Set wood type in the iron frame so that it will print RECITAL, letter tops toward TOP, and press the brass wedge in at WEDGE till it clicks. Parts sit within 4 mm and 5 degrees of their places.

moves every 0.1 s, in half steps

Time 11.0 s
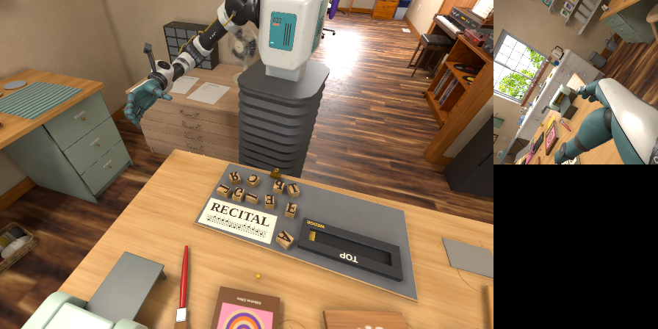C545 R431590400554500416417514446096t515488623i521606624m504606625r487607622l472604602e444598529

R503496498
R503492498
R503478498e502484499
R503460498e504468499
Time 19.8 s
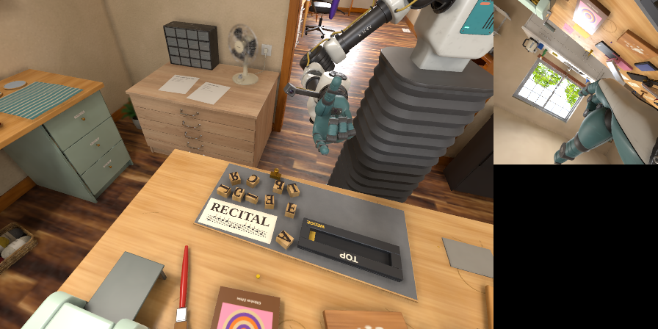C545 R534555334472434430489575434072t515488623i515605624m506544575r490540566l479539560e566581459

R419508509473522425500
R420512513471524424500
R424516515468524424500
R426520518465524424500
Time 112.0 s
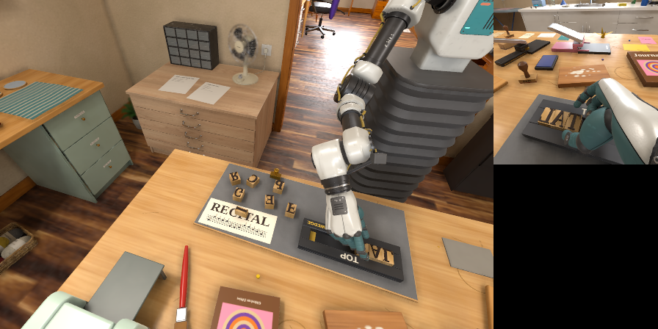C545 R571627312556577471461494408030t515516624i515578625m507544566r490541558l478540553e589588420

R481458512500516500500t500497500m500499507r500499505l501498503
R454464522506534501500m500500506l501499504
R428478534509550498500r500500502l501499504
R414490542508562497500m500500503r500500502
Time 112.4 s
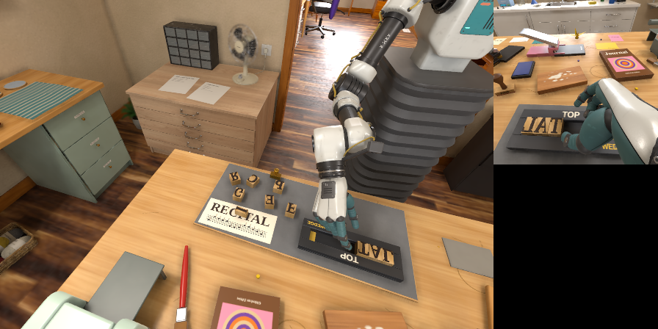C545 R562622315550578463443497418032t515515624i515579625m507544573r490540562l479539557e587590427

R407494545506566498500r500500502l500500502
R407496545502566499500r500500502
R404496545500566500500r500500502
R404498545498566501500
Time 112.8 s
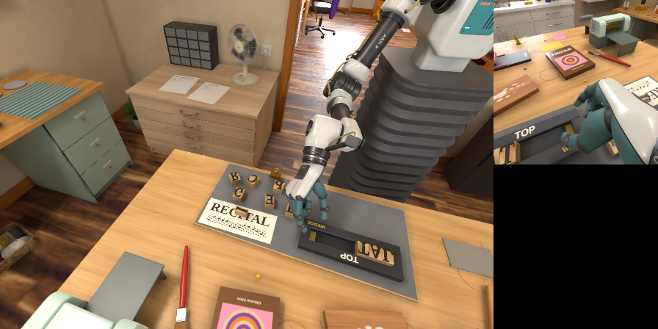C545 R539622325527579444410499456032t515514624i515579625m507543574r490540565l479539559e585592434

R404498545498566501500
R404498542500566500500
R404498542500566500500
R407498540498566501500
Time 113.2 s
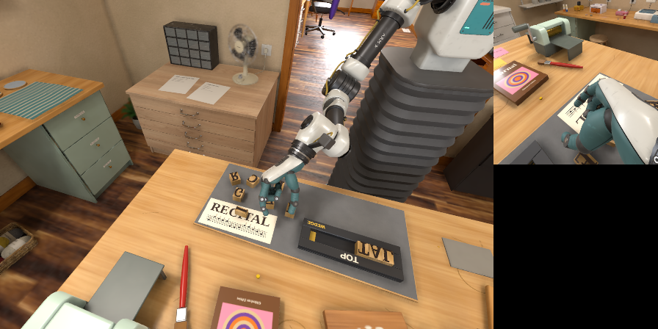C545 R519622333500578438400499498032t515515624i515579625m507543574r490540566l479539559e584591434

R409500539498566501500
R417500533496562501500
R430502530496554501500
R451508522500540500500
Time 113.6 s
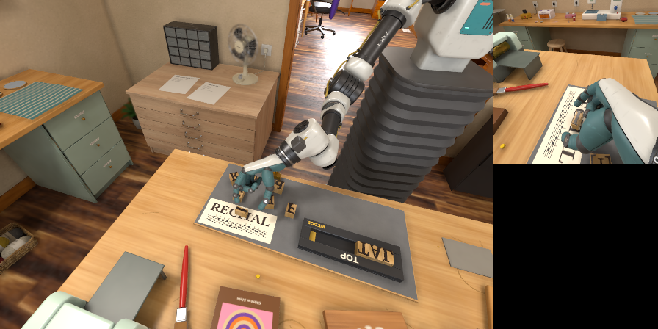C545 R502622339476576440407499537032t515515624i515579625m507543574r490540566l479539559e583588427

R471512514503526498500
R489508508
hold
hold
hold
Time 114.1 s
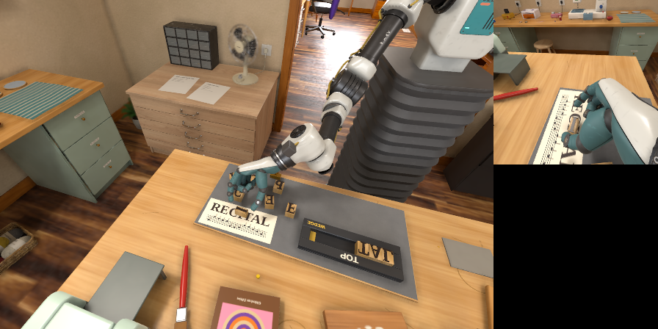C545 R499624340472578443410500544032t515515624i515579625m507543574r490540566l479539559e583585422

hold
R501510502500498500500t500502500i500498500
R501520502499496498500t500507500i500493500m500500498r500500499l500500499
R501528502t500502500i500498500m499500500r500500501l501500500
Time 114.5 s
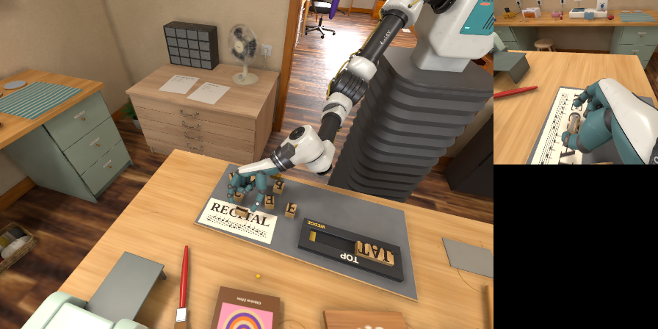C545 R499626340473578443410500543030t515515624i515578625m507543574r490540566l479539559e583585422

R501524502t500507499i500493499m500500499r500500499l500500499
R501518502t500500501i500501500m500500501r500500501l500500501
R501510502
Rt500498501
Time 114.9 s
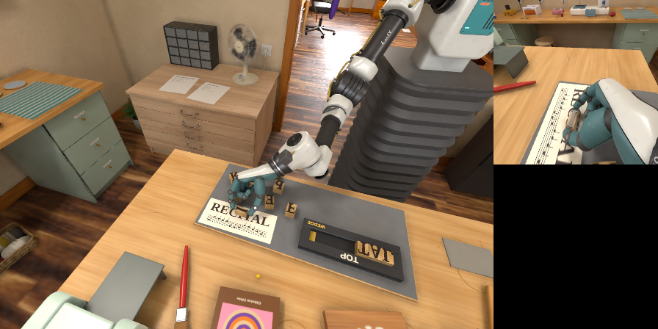C545 R499631340474578443409501542023t515520624i515573625m506543574r490540566l479539559e584585420

R504498502
hold
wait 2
Rt500506500i500490500
hold
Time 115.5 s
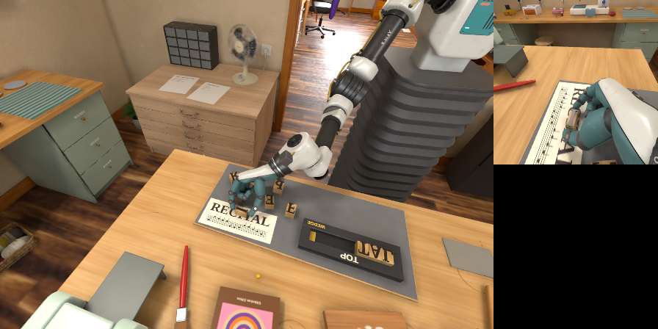C545 R499632340474578443409501542021t515521625i515571625m506543574r490540566l478539560e584585420

Rt500506500i500495500
Rt500502500
Rt501507498i501494498m500500499r500500499l500500499
Rt501512497i502488497m500500497r500500497l501500497
Rt501515496i502485496
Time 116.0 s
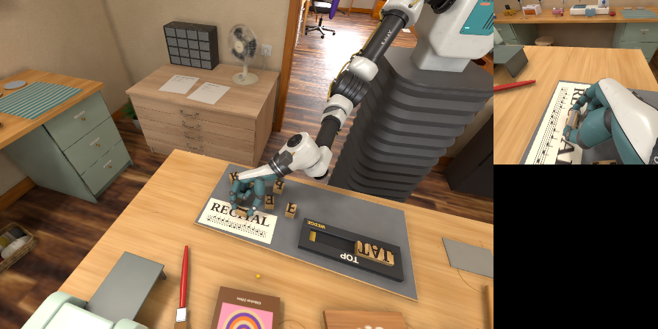C545 R499632340474578443409501542018t515523625i515569625m507543574r490540566l478539559e584585420

Rm500500497r500500497l501501497
R501490502m500500497r500500497l501501497
R501482502m500500497r500500497
R504470502m500500497r500500497l500500498
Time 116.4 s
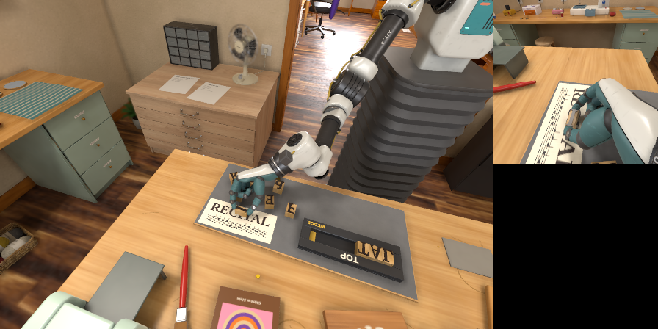C545 R499631340474578443409501542016t515524624i516568625m507543569r490540561l479540555e583585421

R504458502500498503500m500500497r500500497l500500498
R513450498501488502500
R530450487503470498500m500500497r500501497l500501498
R552462479504454495500
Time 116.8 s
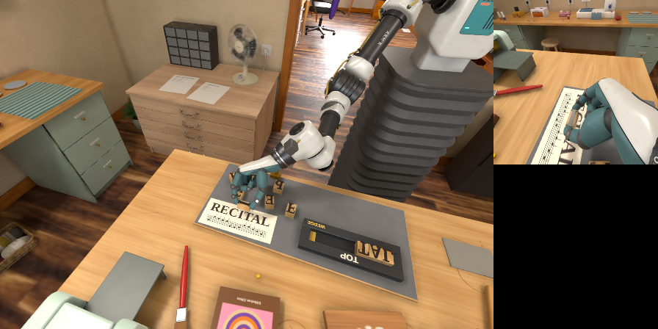C545 R501623339479578441406500534016t515524624i516568625m507544566r491540558l479540553e582586425

R564478475505444494500
R572490473505440494500m500501498r499501499l500501499
R573494470503438498500
R574494469500438500500
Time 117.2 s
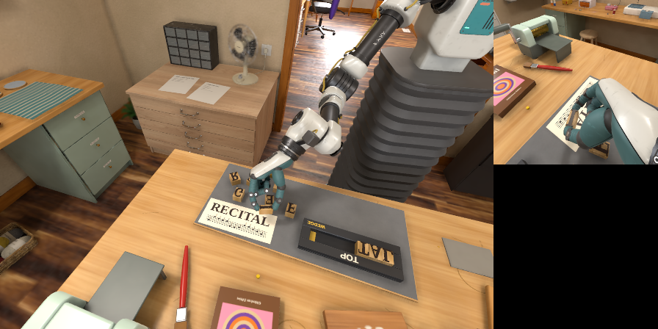C545 R515621333505580441400503496017t515525624i516568625m507544563r490541557l478541551e580588433

R577496469497436500500m500501499r500502499
R580496467496438501500
R585496463494438499500
R591496461494438499500
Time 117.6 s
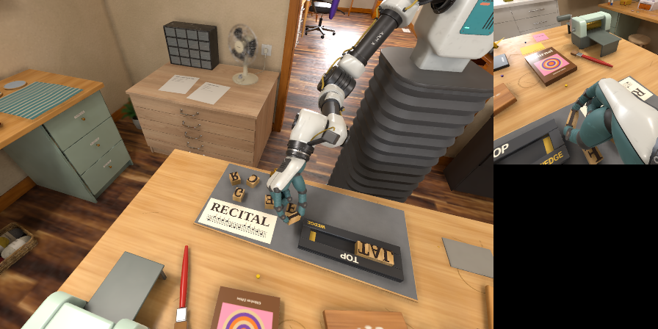C545 R532621327529579447411502454017t515525624i516568625m507545563r490543556l478542551e579588435

R594494459497436500500
R596496458497436500500
R595496456496438501500
R589500458496442501500
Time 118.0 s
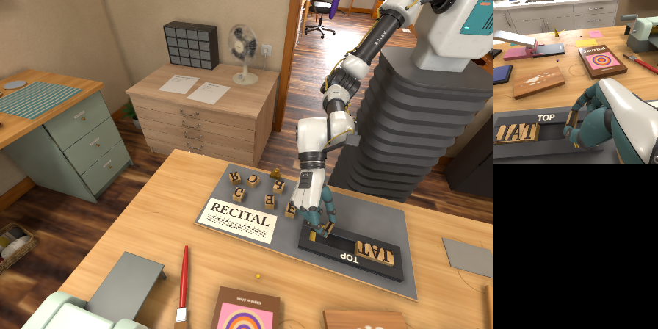C545 R551621319550578462438501421017t515525624i516568625m507545563r490543556l478542551e581587428

R581502464494448502500
R562508473496460501500
R538516487500476500500
R519514496504490499500
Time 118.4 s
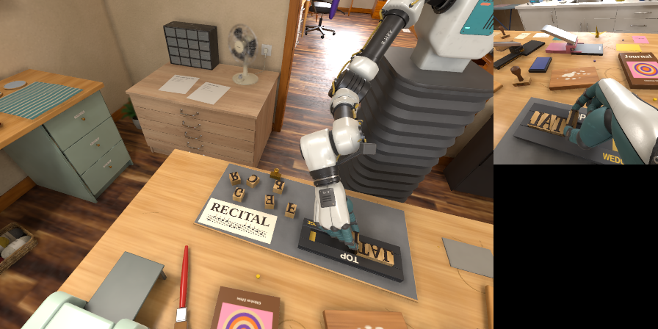C545 R564623314558578475462499407017t515525624i516568625m507545563r490543556l478542551e584584419

hold
hold
hold
R502500503
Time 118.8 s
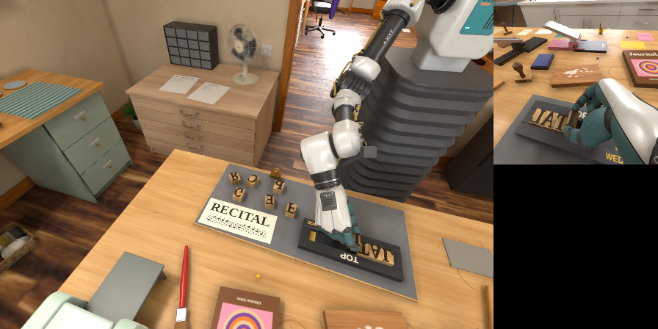C545 R564624314559578477463500407017t515525624i516568625m507545563r490543556l478542551e584584418

R502504503
R502508503
R502510503497502500500
R502508503
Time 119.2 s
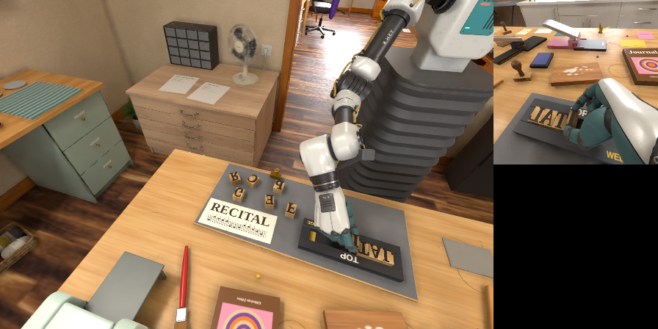C545 R564627314559577476463500407017t515525624i516568625m507545563r490543556l478542551e584584418

R502508503
R502508503
R503508500
R504506499
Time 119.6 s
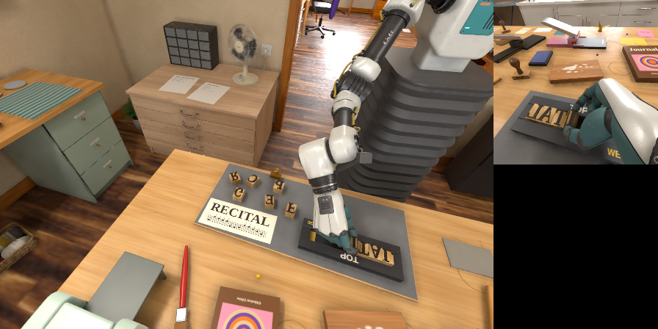C545 R564629314559577476463499407017t515525624i516568625m507545563r490543556l478542551e585585418

R509504498
R510504500
R508506501
R504506502
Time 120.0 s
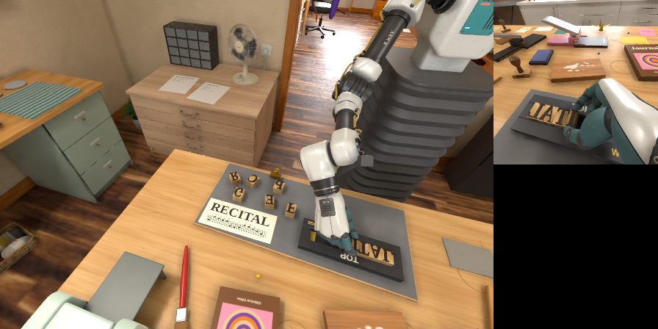C545 R566631313559577476463499407017t515524624i516568625m507545563r490543556l478542551e586585418

hold
R503500500
hold
R504500502
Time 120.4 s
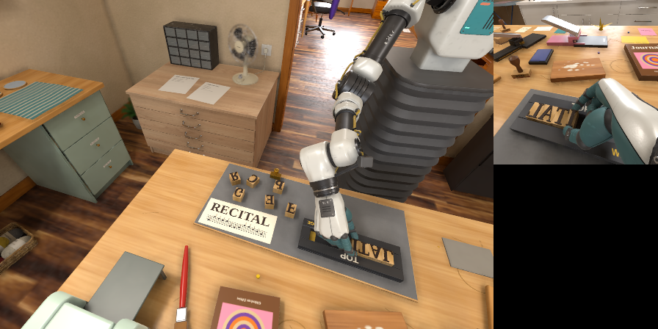C545 R565631313559577476463499407017t516524624i516568625m507545563r490543556l478542551e586585417

hold
Rt500507499i500493499
R504498502t500499500i500499500
R504496502t500498500i500502500
R504494502t500496500i501504500
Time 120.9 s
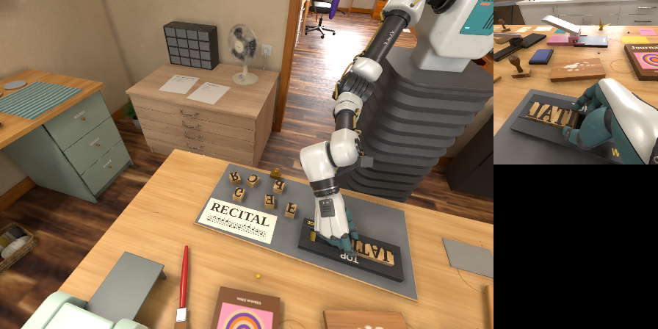C545 R566631313559577476463499407020t516523624i515569625m507545563r490543556l478542551e586585417

R502488503t499492500i500509500m500499503r500499502l500499501
R502478503t499491500i500509500m500499506r500497503l500499504
R499468506500500503500t499494500i499506500r500499505l500499503
R493458510502500506500t500498500i500502500m500500506r500499503l501499505
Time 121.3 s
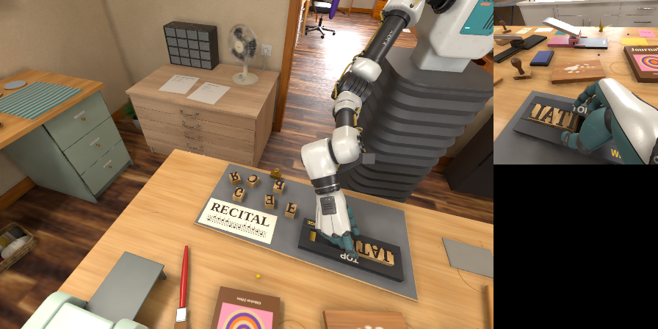C545 R566628314558578476463499407032t515515624i515579625m507544568r490541559l478540554e585585418

R476458525508500517500m500500506r500500502l500500503
R453466548516502531500m500499505r500501504l500500503
R437478565521506544500r500500504l500500502
R431486575525508549500
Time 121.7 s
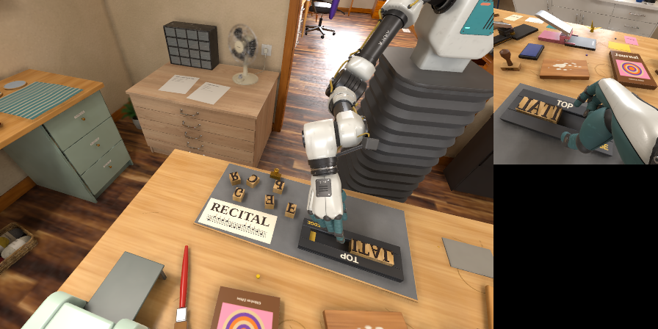C545 R558623320546587481462500408032t515514624i515579625m507544573r490541563l478540557e582586425

R431492575525510554500
R428494574527510555500r500499501l501500501
R430496573528510557500r500499501
R430496573528512557500l500499501
